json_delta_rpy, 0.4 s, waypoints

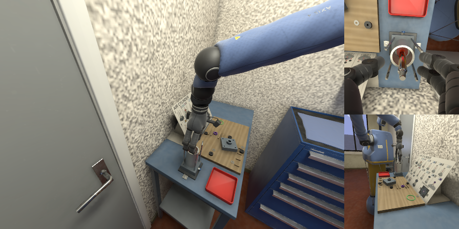R 560 -6 192, 1 1 -100, -93 36 0, 65, tips 0 -45 176, 15 43 178, -15 43 178. Base. Camera 144 14 618, 81 17 -56, 20 -98 0

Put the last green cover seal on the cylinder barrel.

{"arm": {"position": {"x": 30.1, "y": -13.4, "z": 68.7}, "rotation": {"roll": -0.2, "pitch": 0.1, "yaw": 0.0}, "grip": 0.37, "thumb": {"thumb_x": 0.0, "thumb_y": 5.0, "thumb_z": 0.0}, "index": {"index_x": 0.0, "index_y": -5.0, "index_z": 0.0}, "middle": {"middle_x": 0.0, "middle_y": -5.0, "middle_z": 0.0}}}
